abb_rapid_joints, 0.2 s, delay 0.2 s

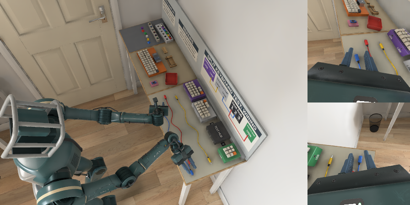R joints 57 -6 -21 44 -36 -96 -98, 658 -241 58, 27 -72 -64, -94 -35 0, 32. L joints 56 -6 -35 46 -31 -98 -94, 651 201 55, 34 75 -57, 91 -41 -1, 35. Torso joints 386. Base. Camera 360 -583 1406, 16 51 -85, 93 -36 -3
T_ROB_R: MoveAbsJ [57.3,-6.4,-21.3,43.9,-35.6,-95.7,-98.1], vmax, fine, tool0;
T_ROB_R: g_MoveTo 32.5;
T_ROB_L: MoveAbsJ [56.3,-6.4,-34.6,45.7,-30.6,-98.3,-93.7], vmax, fine, tool0;
T_ROB_L: g_MoveTo 34.8;
Set_torso [386.4];
Set_base [0.0,0.0,0.0];

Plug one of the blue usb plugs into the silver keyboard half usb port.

T_ROB_R: MoveAbsJ [57.3,-7.4,-21.9,36.0,-36.0,-90.3,-93.0], vmax, fine, tool0;
T_ROB_L: MoveAbsJ [55.8,-7.7,-34.9,38.1,-30.8,-92.7,-89.0], vmax, fine, tool0;
